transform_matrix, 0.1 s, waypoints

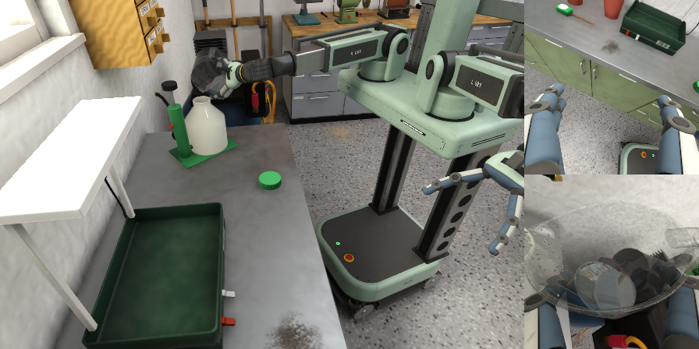R 662 -308 1119, 42 -84 -33, -43 -51 74, 109, tips 0 -67 146, 12 60 147, -12 58 147. L 416 540 1102, 74 -4 -68, 7 -99 14, 126, tips 0 75 145, 12 -74 147, -12 -74 147. Camera 896 791 1537, -27 -74 -62, -93 37 -4
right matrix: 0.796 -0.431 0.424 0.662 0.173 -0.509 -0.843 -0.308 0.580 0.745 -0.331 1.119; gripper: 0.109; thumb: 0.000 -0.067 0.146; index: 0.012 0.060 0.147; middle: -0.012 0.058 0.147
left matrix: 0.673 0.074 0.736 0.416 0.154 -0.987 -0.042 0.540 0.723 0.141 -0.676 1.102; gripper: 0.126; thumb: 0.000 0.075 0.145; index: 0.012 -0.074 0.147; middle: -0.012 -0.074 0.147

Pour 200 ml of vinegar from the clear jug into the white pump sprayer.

right matrix: 0.799 -0.428 0.423 0.663 0.177 -0.504 -0.845 -0.307 0.575 0.750 -0.327 1.120; gripper: 0.095; thumb: 0.000 -0.023 0.146; index: 0.012 0.028 0.147; middle: -0.012 0.027 0.145
left matrix: 0.673 0.074 0.736 0.416 0.153 -0.987 -0.041 0.539 0.723 0.141 -0.676 1.102
